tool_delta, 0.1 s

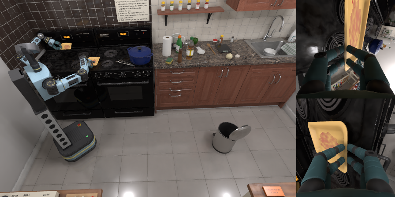R -726 1062 1678, -1 78 62, 2 62 -78, 2, tips 18 -9 130, 19 9 130, -19 9 130, -19 -9 130. L -1085 905 1841, 68 72 15, 67 -69 26, 0, tips 19 7 130, 19 -7 129, -19 -7 129, -19 7 130. Base. Camera 2035, -3 70 71, 100 4 0

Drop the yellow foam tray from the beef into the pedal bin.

R516496455499503500498t500517491i500472483m500472482r500527483 L430523523501481498501t500482490i500526484m500525485r500472482
